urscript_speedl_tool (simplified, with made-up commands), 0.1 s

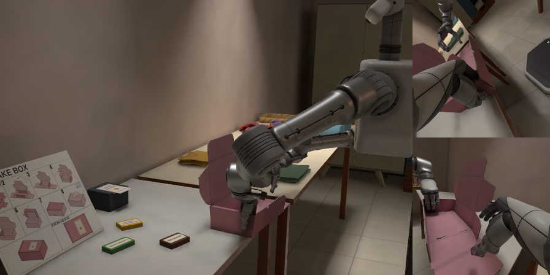R 239 563 1908, -31 77 -55, -89 -45 -13, 76, tips 11 4 134, 25 96 135, 7 97 135, -12 97 131. L 143 613 1576, -13 99 5, -41 -1 -91, 4, tips 18 -43 131, 25 -62 133, 7 -64 134, -11 -66 130. Base. Camera 1429, 0 19 98, 100 -2 0

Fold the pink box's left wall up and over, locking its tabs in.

right: speedl(in_tool([0.079, 0.030, 0.000, 0.40, -0.22, -0.52]), a=5)
right: rq_move(68)
right: set_thumb([0.001, 0.018, 0.000])
right: set_index([0.000, 0.000, 0.000])
right: set_middle([-0.001, -0.015, 0.000])
right: set_ring([0.000, -0.010, 0.000])
left: speedl(in_tool([0.000, 0.000, 0.000, 0.00, 0.00, 0.00]), a=5)
left: rq_move(255)
left: set_thumb([-0.010, 0.000, 0.000])
left: set_index([0.000, 0.000, 0.000])
left: set_middle([0.000, 0.000, 0.000])
left: set_ring([0.000, 0.000, 0.000])
set_base([0.000, 0.000, 0.00])
